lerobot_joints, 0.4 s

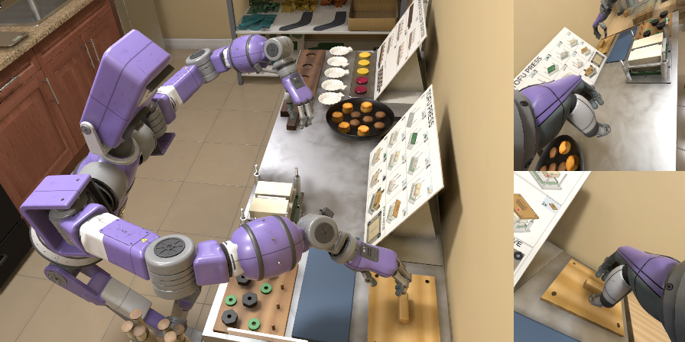R joints 131 27 -104 65 -117 46 -125, 767 -146 85, 24 2 -97, 97 -2 24, 38, tips 15 20 124, 21 73 125, 4 74 125, -12 74 122. L joints 129 81 -78 96 111 -75 -29, 494 363 151, 1 -1 -100, -70 71 -1, 42, tips 15 -18 125, 23 -76 125, 6 -75 126, -10 -40 66. Torso joints 336. Base. Camera 705 -759 936, -24 72 -65, 97 23 -10
{"right_j1.pos": 131.0, "right_j2.pos": 27.1, "right_j3.pos": -104.3, "right_j4.pos": 64.6, "right_j5.pos": -117.2, "right_j6.pos": 45.9, "right_j7.pos": -124.9, "right_grip.pos": 39, "right_thumb_x.pos": 15.0, "right_thumb_y.pos": 20.4, "right_thumb_z.pos": 124.4, "right_index_x.pos": 21.0, "right_index_y.pos": 72.9, "right_index_z.pos": 125.3, "right_middle_x.pos": 4.0, "right_middle_y.pos": 73.5, "right_middle_z.pos": 125.0, "right_ring_x.pos": -12.3, "right_ring_y.pos": 74.0, "right_ring_z.pos": 121.8, "left_j1.pos": 129.2, "left_j2.pos": 80.8, "left_j3.pos": -78.3, "left_j4.pos": 96.2, "left_j5.pos": 111.0, "left_j6.pos": -74.9, "left_j7.pos": -28.8, "left_grip.pos": 44, "left_thumb_x.pos": 15.0, "left_thumb_y.pos": -18.1, "left_thumb_z.pos": 124.6, "left_index_x.pos": 23.5, "left_index_y.pos": -75.7, "left_index_z.pos": 125.4, "left_middle_x.pos": 6.1, "left_middle_y.pos": -75.5, "left_middle_z.pos": 125.9, "left_ring_x.pos": -9.7, "left_ring_y.pos": -40.1, "left_ring_z.pos": 66.0, "t1.pos": 336.2, "forward.pos": 0.0, "left.pos": 0.0, "turn_left.pos": 0.0}

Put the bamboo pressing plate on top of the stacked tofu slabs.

{"right_j1.pos": 125.8, "right_j2.pos": 19.8, "right_j3.pos": -102.5, "right_j4.pos": 44.9, "right_j5.pos": -110.8, "right_j6.pos": 37.6, "right_j7.pos": -139.9, "right_grip.pos": 40, "right_thumb_x.pos": 15.1, "right_thumb_y.pos": 20.4, "right_thumb_z.pos": 124.4, "right_index_x.pos": 21.0, "right_index_y.pos": 73.1, "right_index_z.pos": 125.3, "right_middle_x.pos": 4.0, "right_middle_y.pos": 73.8, "right_middle_z.pos": 125.1, "right_ring_x.pos": -12.3, "right_ring_y.pos": 74.6, "right_ring_z.pos": 121.7, "left_j1.pos": 129.2, "left_j2.pos": 80.9, "left_j3.pos": -78.3, "left_j4.pos": 96.2, "left_j5.pos": 111.1, "left_j6.pos": -74.9, "left_j7.pos": -28.8, "left_grip.pos": 45, "left_thumb_x.pos": 15.0, "left_thumb_y.pos": -18.2, "left_thumb_z.pos": 124.6, "left_index_x.pos": 23.5, "left_index_y.pos": -75.4, "left_index_z.pos": 125.4, "left_middle_x.pos": 6.0, "left_middle_y.pos": -75.5, "left_middle_z.pos": 125.8, "left_ring_x.pos": -9.7, "left_ring_y.pos": -40.1, "left_ring_z.pos": 65.4, "t1.pos": 336.3, "forward.pos": 0.0, "left.pos": 0.0, "turn_left.pos": 0.0}
